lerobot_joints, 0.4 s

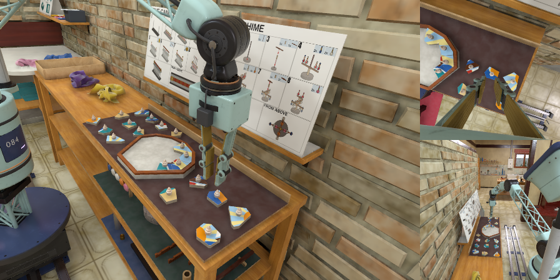R joints 19 54 64 4 62 -77, 968 -301 111, 1 7 -100, 83 -56 -3, 28. Torso joints 22. Base. Camera 975 -872 522, -4 88 -48, 99 8 7
{"j1.pos": 19.1, "j2.pos": 54.1, "j3.pos": 64.4, "j4.pos": 4.4, "j5.pos": 62.0, "j6.pos": -77.0, "grip.pos": 16, "t1.pos": 22.3, "forward.pos": 0.0, "left.pos": 0.0, "turn_left.pos": 0.0}

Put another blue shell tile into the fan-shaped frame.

{"j1.pos": 19.2, "j2.pos": 63.8, "j3.pos": 44.3, "j4.pos": 0.8, "j5.pos": 72.0, "j6.pos": -100.2, "grip.pos": 16, "t1.pos": 22.3, "forward.pos": -0.1, "left.pos": 0.1, "turn_left.pos": 0.0}
